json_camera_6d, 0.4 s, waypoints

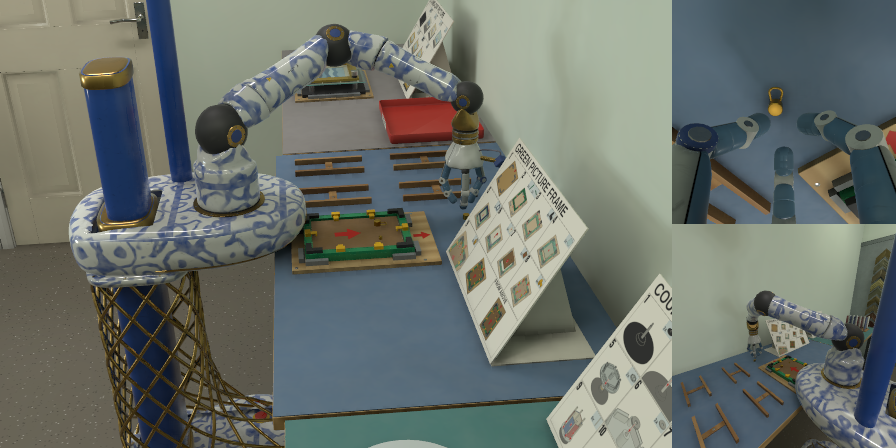R 301 -58 1972, 3 90 44, -89 22 -40, 28, tips 0 -22 146, 19 11 147, -19 11 146. Base. Camera 901, -4 -89 -45
{"arm": {"position": [0.301, -0.058, 1.972], "rotation": [0.454, 0.381, -0.805, -0.891, 0.225, -0.395], "gripper": 0.028, "thumb": [0.000, -0.022, 0.146], "index": [0.019, 0.011, 0.147], "middle": [-0.019, 0.011, 0.146]}, "base": [0.000, 0.000, 0.000]}

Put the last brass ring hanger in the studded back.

{"arm": {"position": [0.313, -0.038, 1.985], "rotation": [0.397, 0.395, -0.829, -0.917, 0.214, -0.337], "gripper": 0.028, "thumb": [0.000, -0.021, 0.146], "index": [0.019, 0.011, 0.147], "middle": [-0.020, 0.011, 0.146]}, "base": [0.000, 0.000, 0.000]}
